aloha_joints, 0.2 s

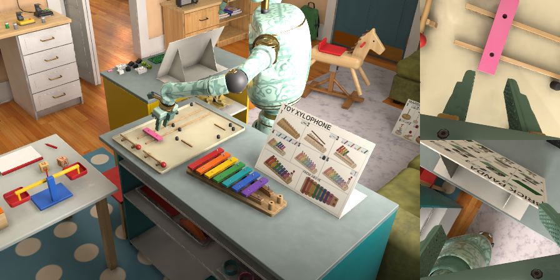R joints 58 126 -19 138 -85 86 -174, 327 -363 382, 41 -2 -91, -2 -100 1, 110. L joints 102 71 -109 89 -100 65 -40, 545 454 93, 27 -20 -94, -59 -81 0, 36. Torso joints 286. Base. Camera 196 2119 1127, 6 -83 -55, -100 -8 0
[1.775, 1.245, -1.895, 1.547, -1.746, 1.130, -0.695, 0.32, 1.014, 2.203, -0.325, 2.402, -1.492, 1.505, -3.042, 1.00, 0.286, 0.000, 0.000, 0.000]

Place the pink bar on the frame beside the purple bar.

[1.725, 1.095, -1.872, 1.406, -1.669, 1.103, -0.787, 0.32, 1.019, 2.205, -0.325, 2.401, -1.490, 1.506, -3.043, 1.00, 0.286, 0.000, 0.000, 0.000]
